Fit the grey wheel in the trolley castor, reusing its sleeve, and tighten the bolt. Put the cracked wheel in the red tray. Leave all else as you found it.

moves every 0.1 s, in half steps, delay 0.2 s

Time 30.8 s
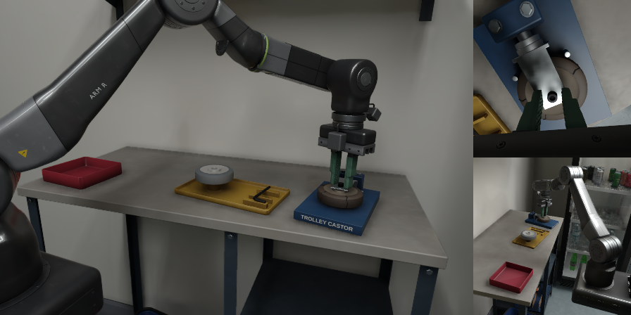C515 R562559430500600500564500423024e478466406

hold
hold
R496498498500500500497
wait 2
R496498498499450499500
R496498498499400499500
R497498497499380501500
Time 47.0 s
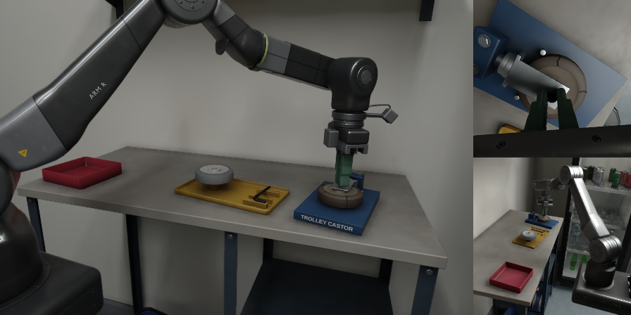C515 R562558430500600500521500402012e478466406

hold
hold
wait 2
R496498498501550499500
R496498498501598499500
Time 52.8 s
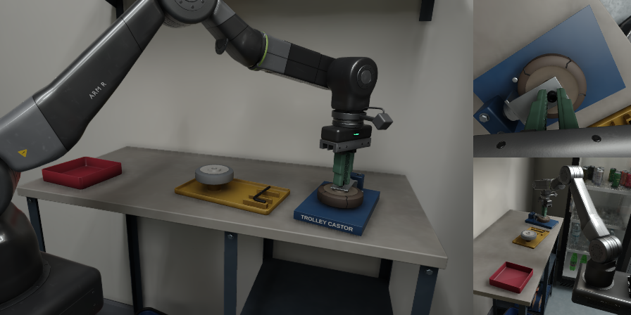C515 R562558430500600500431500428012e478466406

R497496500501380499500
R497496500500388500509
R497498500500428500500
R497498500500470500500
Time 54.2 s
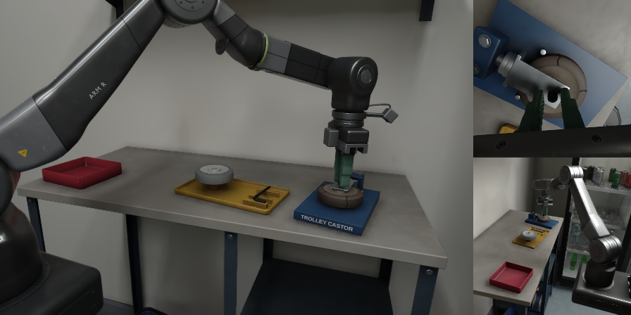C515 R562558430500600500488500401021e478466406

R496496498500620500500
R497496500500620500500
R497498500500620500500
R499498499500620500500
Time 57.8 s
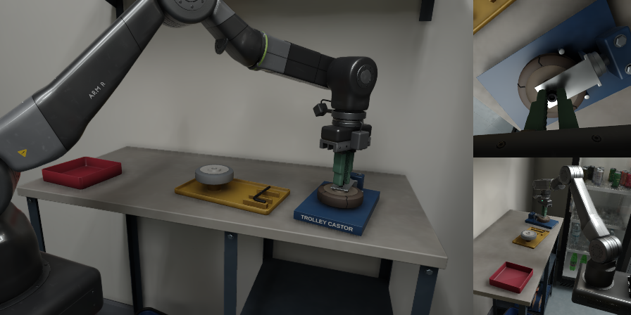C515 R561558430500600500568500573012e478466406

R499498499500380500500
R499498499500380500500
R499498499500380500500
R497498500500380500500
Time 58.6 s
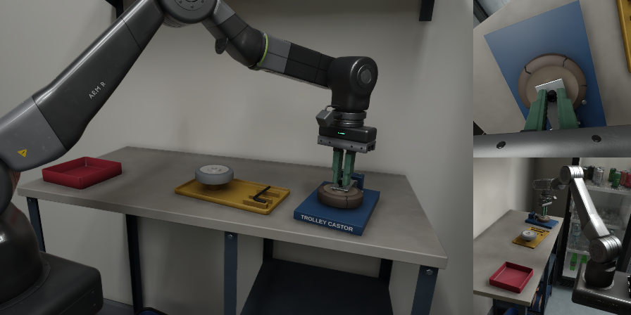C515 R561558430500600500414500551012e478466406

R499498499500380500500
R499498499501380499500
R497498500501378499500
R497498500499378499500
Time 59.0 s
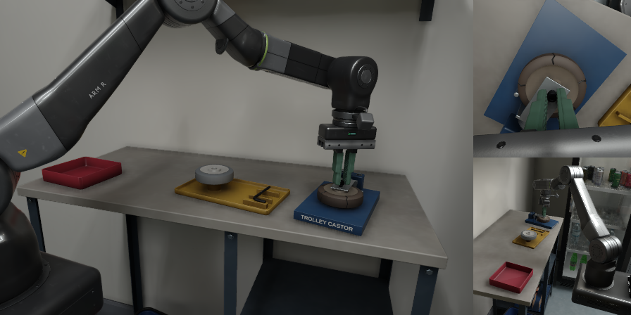C515 R561558430500600500406500465012e478466406

R497498500499380499500
R497498500500380500500
R499498499500380500500
R499498499500388500509
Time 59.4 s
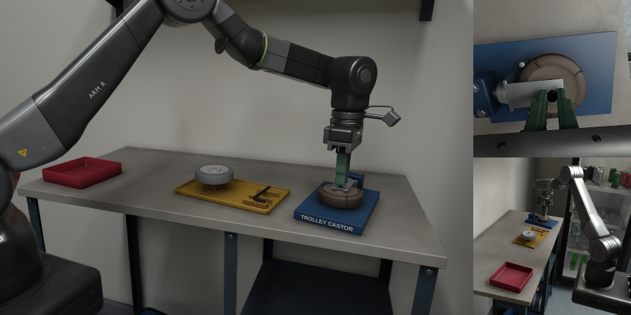C515 R561558430500600500469500405012e478466406

R499498499500428500500
R497498500500470500500
hold
hold
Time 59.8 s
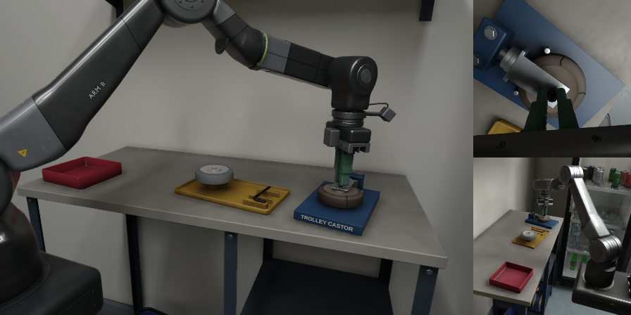C515 R561558430500600500524500403021e478466406

hold
R499496499
hold
hold
hold
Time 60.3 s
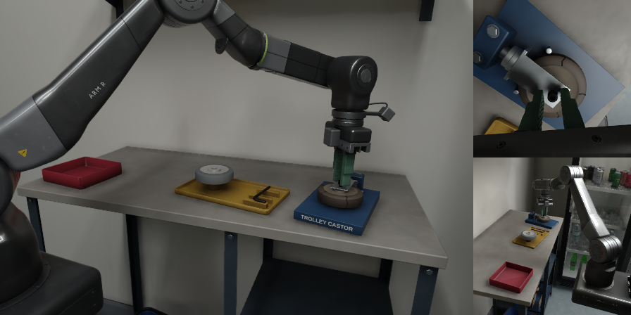C515 R562558430500600500524500403021e478466406

R497498500501546499500
R497498500501594499500
R497498497500612500500
R499498499500612500500
R499498499500612500500
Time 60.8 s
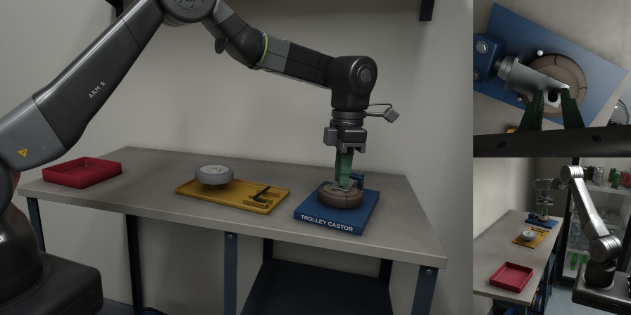C515 R562558430500600500470500405021e478466406

R497498500500612500500
R496498498500612500500
R497498500500612500500
R497498500501612499500
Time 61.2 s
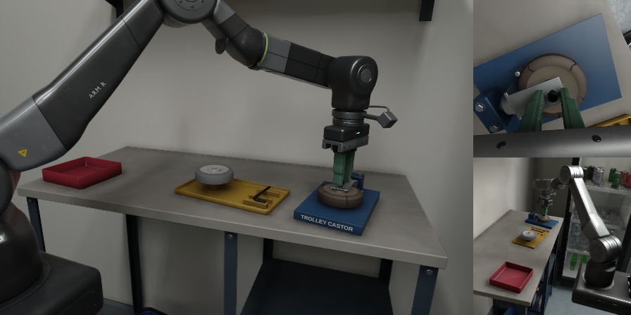C515 R562558430500600500414500449021e478466406

R497498500501612499500
R497496497500612500500
R499498499500604500500
R499498499500566500500
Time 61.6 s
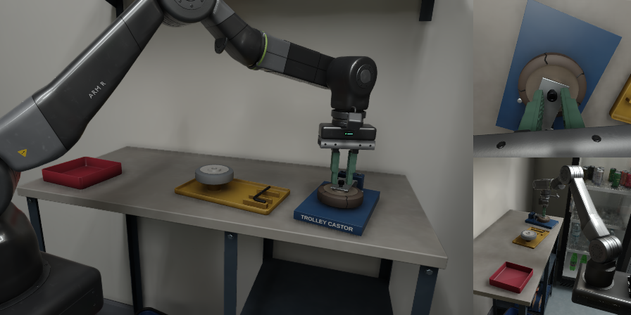C515 R561557430500600500408500539021e478465406

hold
R497498500500504500500
R497498500500500500489
hold
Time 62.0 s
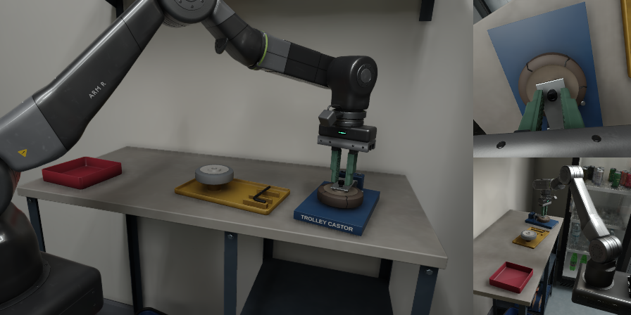C515 R562558430500600500423500564021e478466406

hold
hold
hold
hold
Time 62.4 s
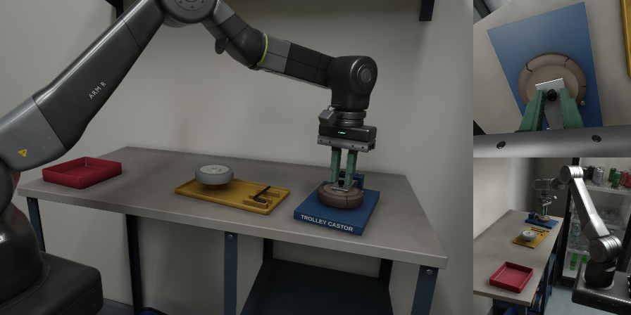C515 R562558430500600500423500564012e478466406

R497498497500492500497
R497498497500454500500
R497498497500412500500
R497498497500392500500
R497498497500388500500
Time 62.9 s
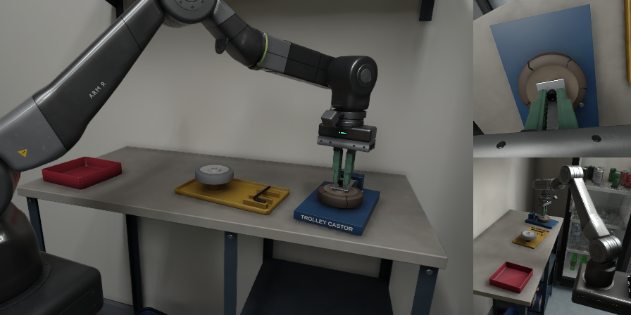C515 R562558430500600500411500545011e478466406

R499498499500388500500
R499498499500388500500
R499498499500388500500
R499498499499388499500
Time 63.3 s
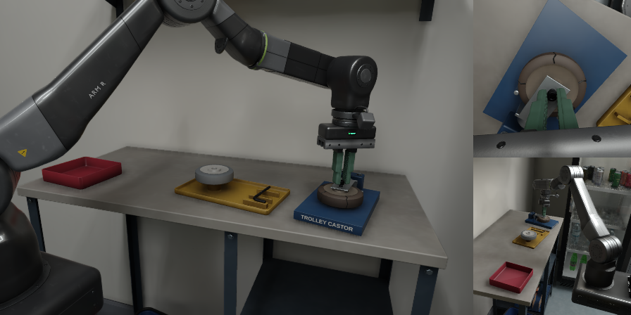C515 R561557430500600500407500464011e478466406

R499498499499388499500
R499498499500388500500
R500498500500388500500
R500498500501396499500
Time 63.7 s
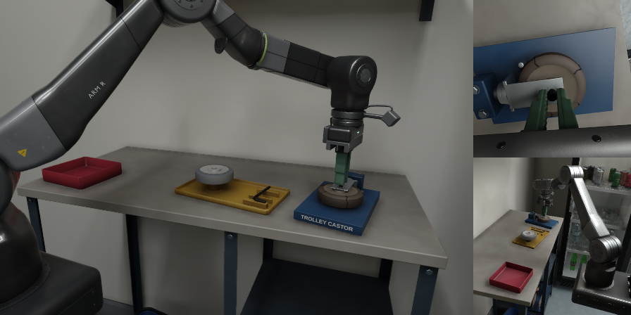C515 R561557430500600500464500407011e478466406

R500496500501434499500
R500494500
R500494500499496499500
hold
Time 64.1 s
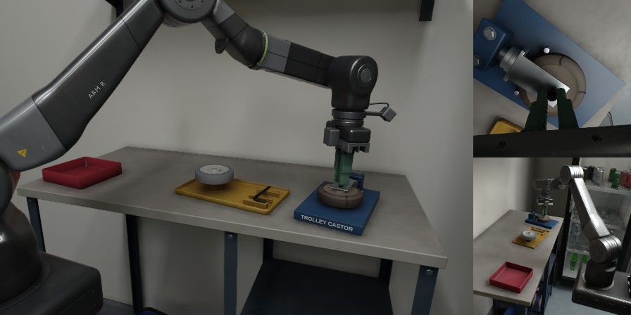C515 R561557430499600500523500403011e478466406

R500496500501500499500
hold
hold
R500492500
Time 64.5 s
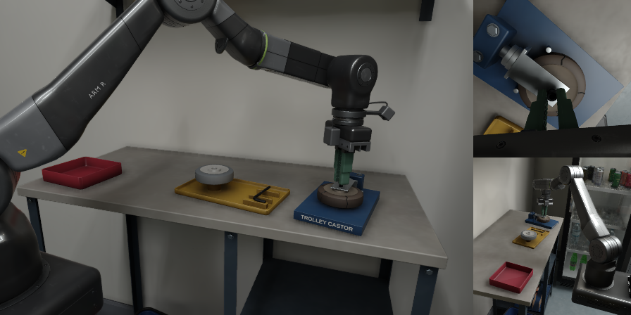C515 R561557430499600500524500403011e478466406

R500486500
R499476499
R497468500
R497460500
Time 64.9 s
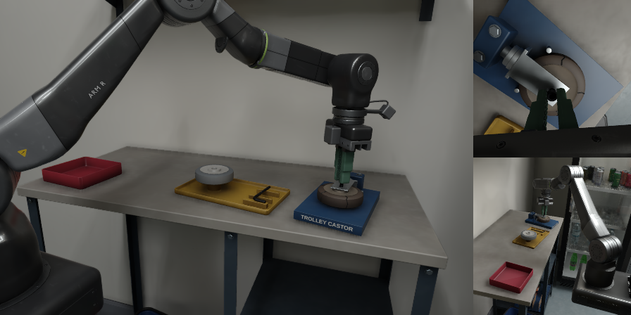C515 R562555430500600500524500403011e477465405

R496456501500502500500
R493460507500508500500
R488468517500514500500
R478480532500526500500
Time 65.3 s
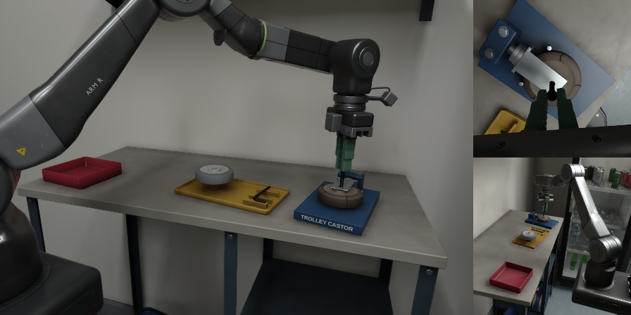C515 R561547430500600500523500403011e475463405

R469492546500540500500
R460502560500552500500
R455510568500560500500
R452512574500562500500
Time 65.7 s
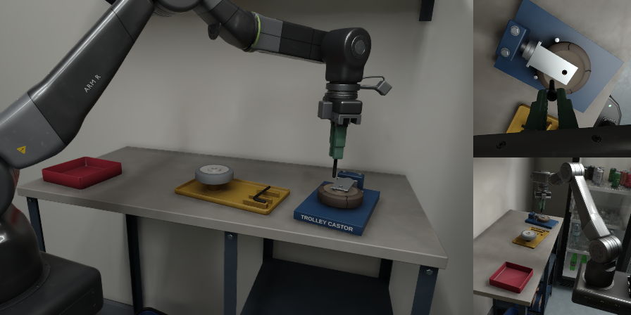C515 R557544438500600500499500400011e471461409

R452514574500562500500
R454514571501562499500
R457516568501560499500
R463522557500550500500
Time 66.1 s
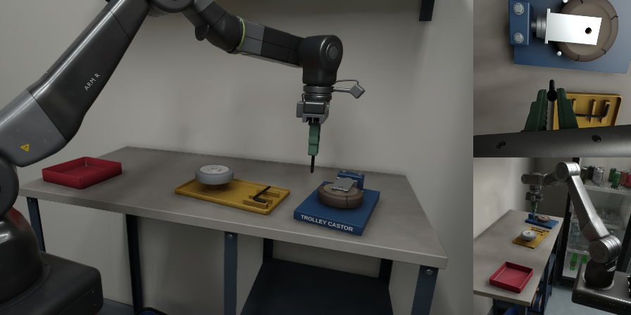C515 R547547454500600500455500411011e466461416

R471530545501538501500
R481538526501524501500
R490540512500514500500
R494536503
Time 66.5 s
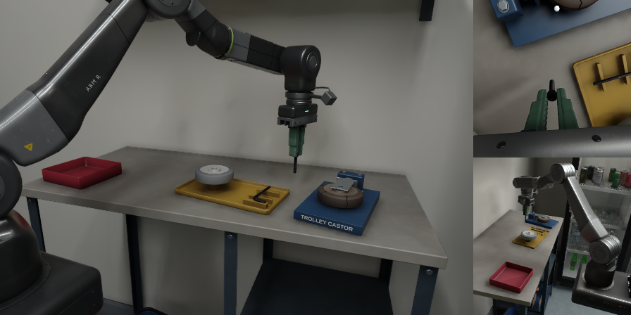C515 R540553466500600500428500431011e465463422

R497530500
R497518500
R497510500
R499504499
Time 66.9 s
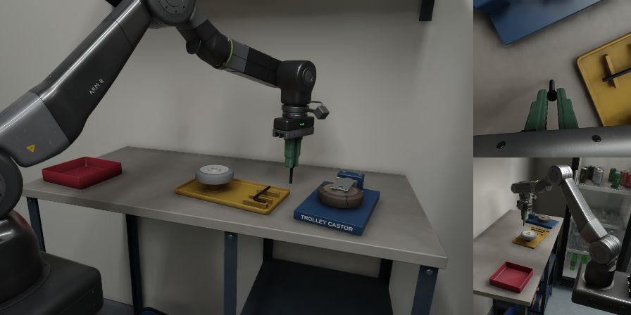C515 R539561467500600500425499434011e466466423

hold
hold
R496498498
hold
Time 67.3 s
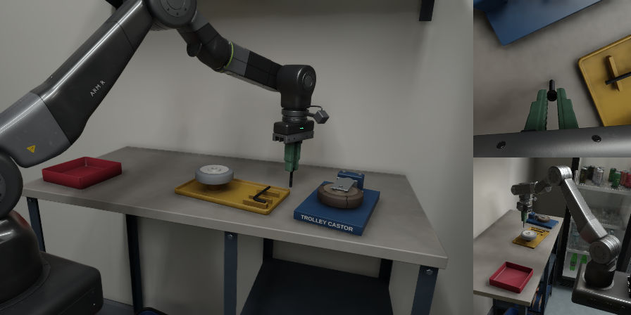C515 R539562467500600500425500434011e466466423

hold
R499498499500500500505
hold
hold
R497498500
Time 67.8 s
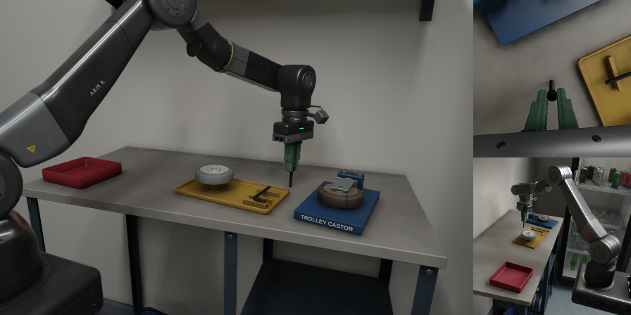C515 R539562467500600500425500434011e466466423

hold
hold
hold
hold
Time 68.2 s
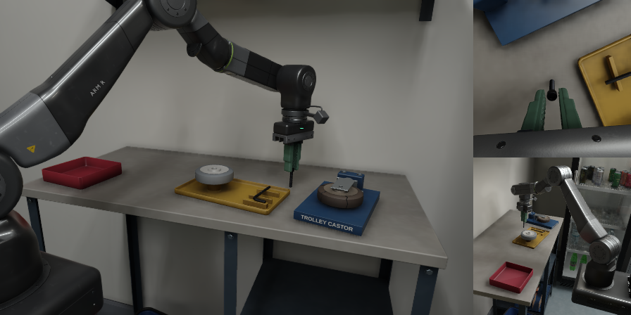C515 R539562467500600500425500434016e466466423

R499494499
R499488499
R497478497
R499470496501502499500
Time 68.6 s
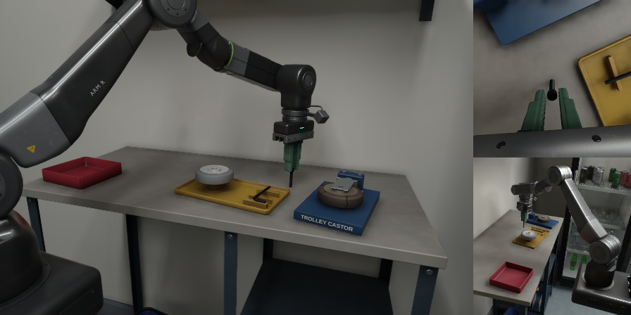C515 R539562467500600500425499434016e466466423

R503466486504510499500
R509464475508522500540
R517468459514534500540
R523470445517546500540
